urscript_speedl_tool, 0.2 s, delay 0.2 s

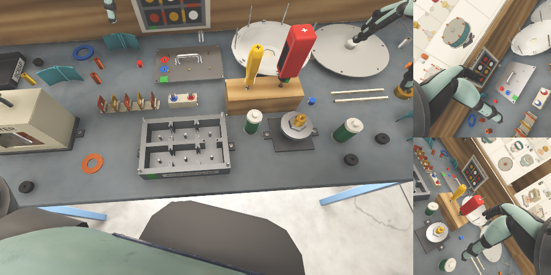R 256 230 240, 0 100 6, -38 -6 92, 81, tips 13 -10 103, 18 89 104, 3 90 105. L -157 215 386, 0 100 0, -23 0 -97, 81, tips 13 10 103, 18 -89 104, 3 -90 105. Base. Head 14 56. Camera 1337, -3 90 44, 100 3 0

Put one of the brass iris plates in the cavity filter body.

speedl(in_tool([0.004, -0.008, 0.004, 0.02, 0.02, 0.00]), a=5) # right
rq_move(0) # right
set_thumb([0.000, 0.000, 0.000]) # right
set_index([0.000, 0.000, 0.000]) # right
set_middle([0.000, 0.000, 0.000]) # right
speedl(in_tool([0.000, 0.000, 0.000, 0.00, 0.00, 0.00]), a=5) # left
rq_move(0) # left
set_thumb([0.000, 0.000, 0.000]) # left
set_index([0.000, 0.000, 0.000]) # left
set_middle([0.000, 0.000, 0.000]) # left
set_base([0.000, 0.000, 0.00])
set_head([0.00, 0.00])
